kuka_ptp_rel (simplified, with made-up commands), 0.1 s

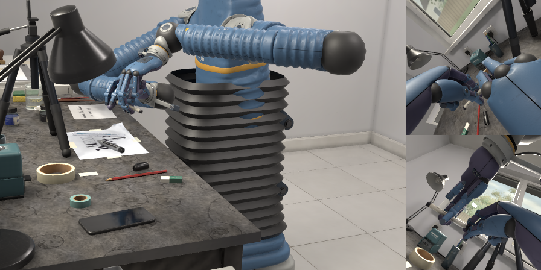R joints 77 -5 -93 107 -37 -80 89, 566 432 153, 79 50 -36, 32 16 93, 0, tips 14 37 144, 24 50 142, 5 46 141, -9 35 59. L joints 39 95 -26 143 45 -83 85, 528 483 151, 21 12 -97, -84 -49 -24, 0, tips 14 -37 145, 24 -51 142, 5 -52 142, -9 -34 60. Torso joints 221. Camera 947 1958 533, -38 -88 -28, -92 39 4

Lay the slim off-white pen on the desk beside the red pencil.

R: PTP_REL {A1 0.01, A2 0.08, A3 0.03, A4 -0.01, A5 0.01, A6 0.08, A7 0.03}
R: SET_thumb({thumb_x 0.1, thumb_y 1.2, thumb_z -1.4})
R: SET_index({index_x -0.9, index_y -2.3, index_z -1.4})
R: SET_middle({middle_x -0.2, middle_y -1.8, middle_z -0.4})
L: PTP_REL {A1 -0.01, A2 0.19, A3 -0.09, A4 -0.02, A5 0.02, A6 0.21, A7 0.07}
L: SET_index({index_x -0.5, index_y 1.4, index_z -0.5})
L: SET_middle({middle_x -0.1, middle_y 1.6, middle_z -0.8})
